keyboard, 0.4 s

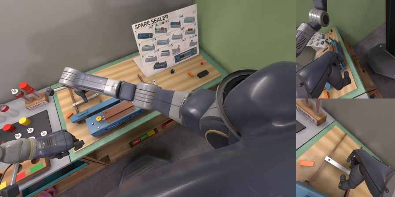R -340 639 376, 11 98 -18, -50 21 84, 30, tips 16 15 109, 16 77 108, 6 44 74, -10 40 66, -21 39 60. L -283 548 86, 0 100 0, -86 0 -50, 8, tips 17 -30 106, 18 -63 107, 7 -43 74, -10 -40 66, -21 -39 59. Base. Head -30 60. Camera 683, 0 87 50, 100 0 0

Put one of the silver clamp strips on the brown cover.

R> x12 thumb 0 4 0 index 1 -6 0
